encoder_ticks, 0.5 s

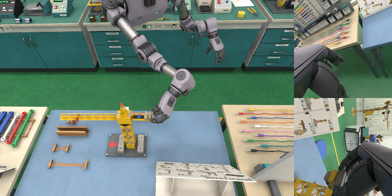R joints 59 -12 36 -63 -88 21, 674 -294 1075, -37 -63 -68, 87 -50 0, 34, tips 15 22 124, 23 71 125, 5 70 125, -12 43 56, -28 40 51. L joints -11 28 138 19 -87 20, 396 329 968, 0 0 -100, -100 0 0, 96, tips 15 12 123, 26 -105 124, 5 -106 125, -16 -106 122, -40 -102 103. Torso joints 494. Base. Camera 1079 -516 1802, -56 26 -79, 47 88 -4
2715,1908,2462,1333,1046,2290,34,15,22,124,23,71,125,5,70,125,-12,43,56,-28,40,51,1927,2366,3615,2260,1063,2278,96,15,12,123,26,-105,124,5,-106,125,-16,-106,122,-40,-102,103,494,0,0,2048

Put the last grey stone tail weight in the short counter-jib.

2719,1908,2467,1334,1042,2282,40,14,18,124,23,75,125,5,75,126,-12,43,56,-27,40,51,1927,2365,3615,2260,1063,2278,96,15,12,123,26,-105,124,5,-106,125,-16,-106,122,-40,-102,103,494,0,0,2048
